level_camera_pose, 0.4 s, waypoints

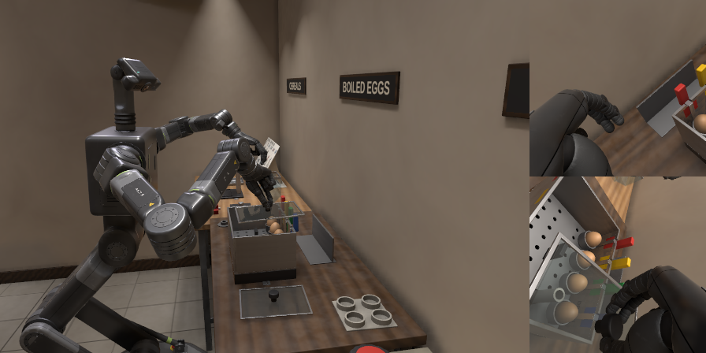R -1 359 1099, 46 89 -5, 10 0 100, 22, tips 15 26 125, 24 64 126, 6 63 125, -10 42 56, -22 42 51. L -55 316 1492, 14 97 -18, -98 16 12, 60, tips 15 -9 124, 24 -85 125, 7 -84 125, -10 -40 66, -21 -39 60. Base. Camera 1368, -1 24 97, 100 2 0
R500590525546589495510500600022t500500500i500500500m500500500r500500500l500500500 L486579623514597482402516512060t500500500i500500500m500500500r500500500l500500500 B500500500

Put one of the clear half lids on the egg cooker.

R492600537545589495510500600007t501514496i498490497m500495498l501499501 Lm500499500r500499500
